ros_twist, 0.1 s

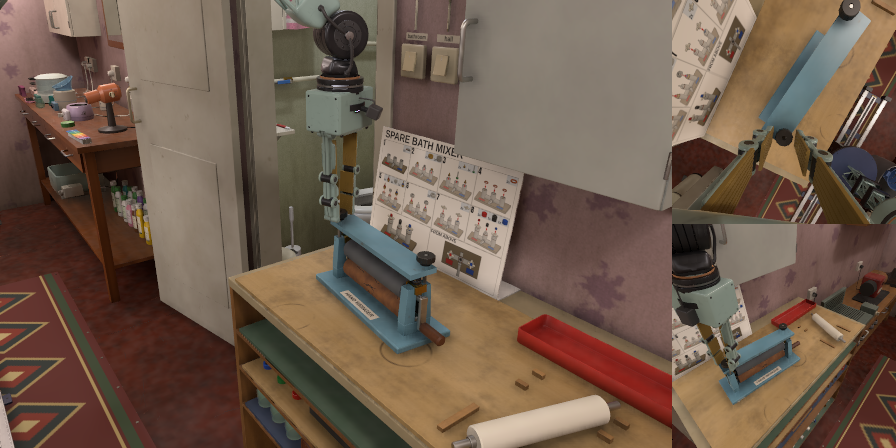R 806 -272 189, 0 0 -100, -95 -30 0, 42. Base. Camera 151 -1112 591, 56 73 -38, 79 -61 0

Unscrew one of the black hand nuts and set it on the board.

twist: {linear: {x: 0.000, y: 0.000, z: 0.000}, angular: {x: 0.00, y: 0.00, z: -1.55}}
gripper: {position: 0.042}
cmd_vel: {linear: {x: 0.000, y: 0.000}, angular: {z: 0.00}}
